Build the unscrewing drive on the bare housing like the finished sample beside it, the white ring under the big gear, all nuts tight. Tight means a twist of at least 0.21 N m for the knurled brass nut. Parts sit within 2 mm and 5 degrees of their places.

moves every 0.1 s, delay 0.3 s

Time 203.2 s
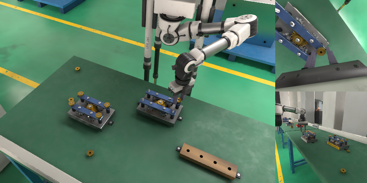C547 R545702420500600499581501559034e620633472

R500500500500447501500
R500500500500465501500
R500500500500485500500
R500500500
R500500500500500500485
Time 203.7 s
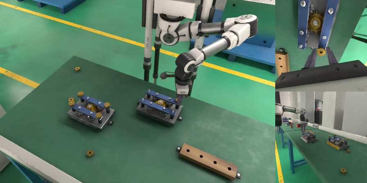C547 R545702420500600499505501600034e620633472

hold
hold
hold
hold
hold
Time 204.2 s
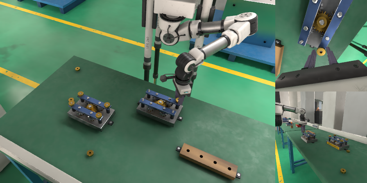C547 R545702420500600499483501598033e619631472

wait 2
R500500500500523500500
R500500500500546500500e505519496
R500500500500558499500
R500500500500558499500
R500500500500558500500
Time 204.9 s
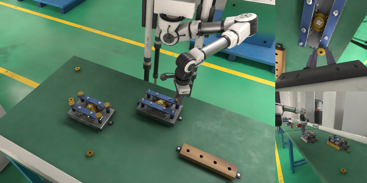C547 R545702420500600499493501600027e620632472

R500500500500558500500
R500500500500558500500e503520496
R500500500500558500500
R500500500500558499500
R500500500500559499500
